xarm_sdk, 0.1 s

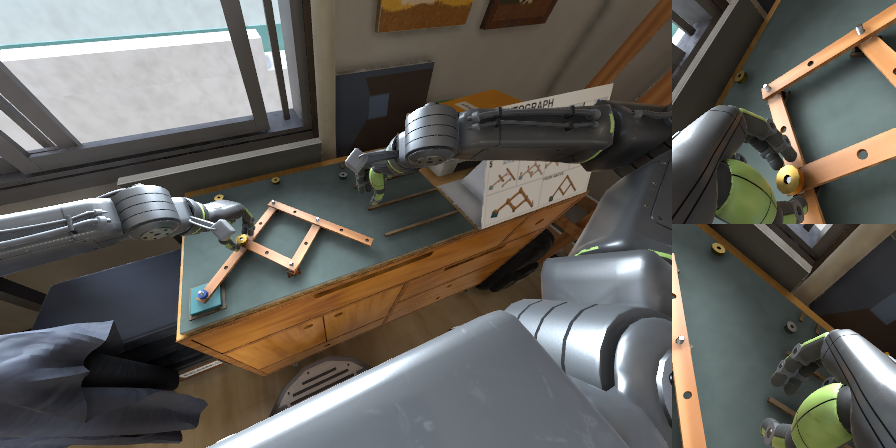R 416 -238 135, 0 0 -100, 100 -1 0, 30, tips 15 24 124, 24 69 126, 6 69 125, -10 41 66, -21 39 59. L 463 69 55, -1 0 -100, -79 62 1, 33, tips 15 -23 124, 24 -70 125, 6 -71 125, -10 -40 66, -21 -39 60. Base. Head -21 51. Camera 93 -28 493, 59 -23 -78, -36 -93 0
right.set_servo_cartesian([416.5, -238.2, 135.0, 179.9, 0.0, 89.5])
right.set_gripper_position(264)
right.move_thumb(15.2, 24.3, 124.2)
right.move_index(23.8, 69.2, 125.7)
right.move_middle(6.5, 69.0, 125.3)
right.move_ring(-9.7, 40.5, 65.6)
right.move_little(-20.9, 38.6, 59.4)
left.set_servo_cartesian([463.1, 69.4, 55.5, 179.4, -0.3, -128.2])
left.set_gripper_position(288)
left.move_thumb(15.0, -22.9, 124.3)
left.move_index(24.1, -70.2, 125.4)
left.move_middle(6.3, -70.7, 125.1)
left.move_ring(-9.7, -40.1, 66.0)
left.move_little(-21.5, -39.1, 59.5)
base.move(0.0, 0.0, 0.0)
head.move(-21.3, 51.0)

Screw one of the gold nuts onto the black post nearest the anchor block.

right.set_servo_cartesian([416.6, -238.1, 135.5, 179.8, 0.0, 89.5])
right.set_gripper_position(263)
right.move_thumb(15.4, 23.6, 124.3)
right.move_index(23.8, 69.1, 125.8)
right.move_middle(6.5, 68.9, 125.3)
right.move_ring(-9.7, 40.6, 65.8)
right.move_little(-21.1, 39.0, 59.5)
left.set_servo_cartesian([464.7, 71.2, 55.5, 179.3, 0.2, -105.7])
left.set_gripper_position(293)
left.move_thumb(14.7, -22.5, 124.3)
left.move_index(24.1, -70.4, 125.5)
left.move_middle(6.3, -70.8, 125.1)
left.move_ring(-9.7, -40.2, 65.3)
left.move_little(-21.3, -39.1, 58.9)
head.move(-21.2, 51.0)
